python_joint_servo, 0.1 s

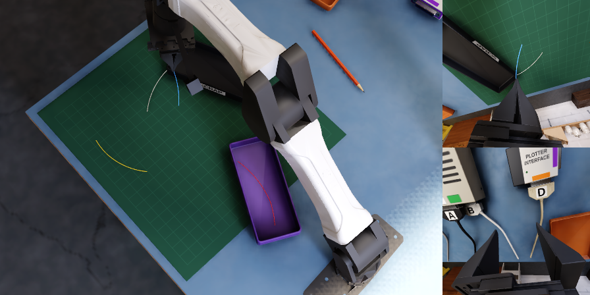R joints 2 27 73 82 93 -1, 397 -296 114, -3 -5 -100, -5 100 -5, 75. L joints 7 52 37 83 91 -29, 529 269 79, 14 0 -99, 58 81 8, 0. Camera 97 587 1032, 25 -26 -93, -72 -69 0
right.servo_j([0.040, 0.463, 1.281, 1.432, 1.624, -0.013])
right.gripper.move(0.075)
left.servo_j([0.118, 0.916, 0.648, 1.441, 1.591, -0.510])
left.gripper.move(0.000)

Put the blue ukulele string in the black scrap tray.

left.servo_j([0.136, 0.913, 0.652, 1.453, 1.587, -0.130])
